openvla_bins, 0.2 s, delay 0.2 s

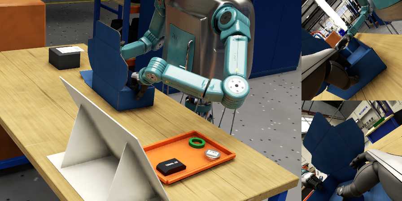R -167 -129 1969, 46 46 -76, -86 4 -50, 67, tips 20 7 125, 21 88 125, 8 89 125. L -57 -19 1794, -22 79 58, 45 60 -66, 1, tips 16 -38 122, 17 -64 126, 6 -44 66. Base. Camera 765, 9 -91 -40

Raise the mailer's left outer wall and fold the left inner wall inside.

128 128 128 128 128 128 181 128 128 128 128 128 128 128 128 128 129 129 128 129 129 129 1 128 126 127 128 129 127 128 128 128 128 128 128
